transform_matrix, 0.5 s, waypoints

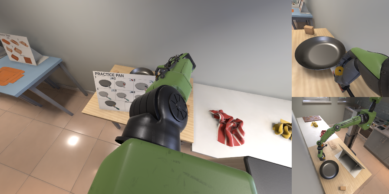R 143 -741 69, 23 30 -93, 66 -74 -8, 24, tips 15 25 124, 25 64 126, 6 65 125, -10 43 56. Base. Head -74 56. Camera 69 -69 702, 15 -54 -83, -96 -27 0
matrix: 0.713 0.664 0.225 0.143 0.597 -0.744 0.300 -0.741 0.367 -0.080 -0.927 0.069; gripper: 0.024; thumb: 0.015 0.025 0.124; index: 0.025 0.064 0.126; middle: 0.006 0.065 0.125; ring: -0.010 0.043 0.056
base: 0.000 0.000 0.000
head: -1.300 0.970

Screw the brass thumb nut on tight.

matrix: 0.712 0.665 0.225 0.143 0.597 -0.742 0.303 -0.741 0.368 -0.082 -0.926 0.069; gripper: 0.045; thumb: 0.015 0.017 0.124; index: 0.025 0.077 0.126; middle: 0.006 0.076 0.126; ring: -0.010 0.041 0.061
